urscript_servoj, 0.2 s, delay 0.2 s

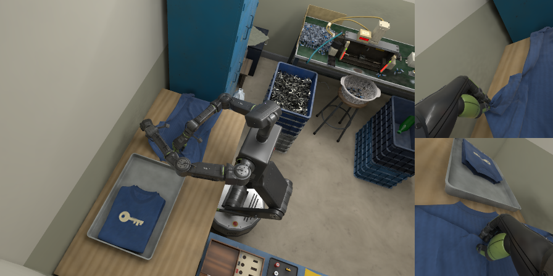R joints 72 16 -88 89 66 -50 12, 477 87 819, 0 0 -100, 45 89 0, 10, tips 15 34 125, 21 58 126, 4 59 125, -13 59 122, -28 61 109. L joints 84 20 -83 49 96 -44 -18, 708 87 920, 13 -12 -98, -75 64 -18, 0, tips 14 -40 125, 22 -51 126, 3 -50 126, -13 -47 122, -28 -49 109. Torso joints 372. Base. Camera 50 928 2490, 16 -52 -84, -90 -42 9
servoj([1.2647, 0.2795, -1.5350, 1.5506, 1.1438, -0.8780, 0.2161]) # right
rq_move(229) # right
set_thumb([0.015, 0.034, 0.125]) # right
set_index([0.021, 0.058, 0.126]) # right
set_middle([0.004, 0.059, 0.125]) # right
set_ring([-0.013, 0.059, 0.122]) # right
set_little([-0.028, 0.061, 0.109]) # right
servoj([1.4659, 0.3486, -1.4569, 0.8480, 1.6706, -0.7619, -0.3072]) # left
rq_move(255) # left
set_thumb([0.014, -0.040, 0.125]) # left
set_index([0.022, -0.051, 0.126]) # left
set_middle([0.003, -0.050, 0.126]) # left
set_ring([-0.013, -0.047, 0.122]) # left
set_little([-0.028, -0.049, 0.109]) # left
set_torso([0.372])
set_base([0.000, 0.000, 0.0000])

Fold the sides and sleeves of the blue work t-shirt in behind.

servoj([1.2638, 0.2877, -1.5346, 1.5611, 1.1415, -0.8786, 0.2187]) # right
rq_move(255) # right
set_thumb([0.015, 0.042, 0.124]) # right
set_index([0.021, 0.049, 0.125]) # right
set_middle([0.004, 0.050, 0.125]) # right
set_ring([-0.013, 0.051, 0.122]) # right
set_little([-0.028, 0.053, 0.109]) # right
servoj([1.4659, 0.3483, -1.4565, 0.8472, 1.6712, -0.7624, -0.3086]) # left
set_thumb([0.020, -0.076, 0.106]) # left
set_index([0.018, -0.030, 0.116]) # left
set_middle([0.005, -0.039, 0.120]) # left
set_ring([-0.013, -0.048, 0.122]) # left
